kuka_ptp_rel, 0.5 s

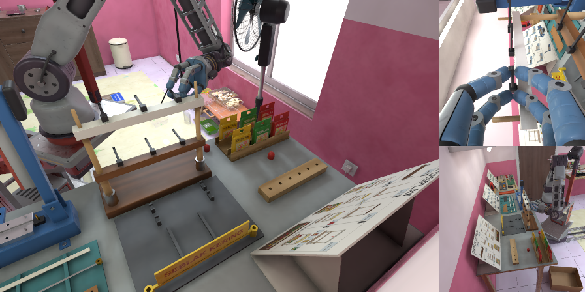R joints -35 37 114 -52 107 -21, 665 41 290, -10 -100 -2, 2 2 -100, 3, tips 18 -8 147, 18 11 148, -18 9 146, -18 -7 147. Torso joints 415. Base. Camera 946 -460 572, -24 73 -64, 95 32 1

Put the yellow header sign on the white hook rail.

PTP_REL {A1 -1.43, A2 -0.20, A3 -1.93, A4 0.34, A5 0.54, A6 -1.91}
GRIP(14.8)
SET_thumb({thumb_x 0.0, thumb_y -6.2, thumb_z 0.0})
SET_index({index_x 0.0, index_y 3.7, index_z -1.2})
SET_middle({middle_x 0.0, middle_y 6.9, middle_z 0.4})
SET_ring({ring_x 0.0, ring_y -8.5, ring_z 0.0})
